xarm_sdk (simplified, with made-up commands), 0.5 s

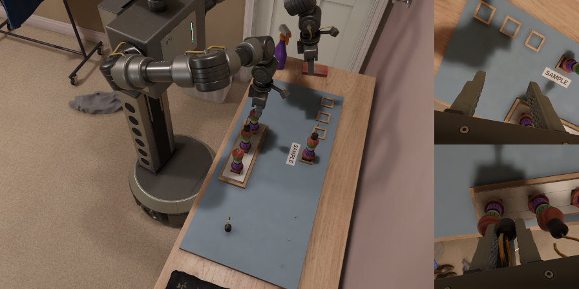R 487 -16 204, 0 0 -100, 27 -96 0, 23. L 581 204 298, 19 9 -98, 42 -91 0, 55. Camera 825 -878 1236, -31 51 -81, 86 52 0
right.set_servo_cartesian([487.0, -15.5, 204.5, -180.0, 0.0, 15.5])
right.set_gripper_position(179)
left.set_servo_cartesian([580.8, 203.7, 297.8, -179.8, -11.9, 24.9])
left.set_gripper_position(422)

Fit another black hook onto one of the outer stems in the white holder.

right.set_servo_cartesian([453.6, 8.1, 208.5, -179.7, 0.0, 20.3])
right.set_gripper_position(103)
left.set_servo_cartesian([580.8, 203.6, 297.9, -179.8, -12.0, 24.9])
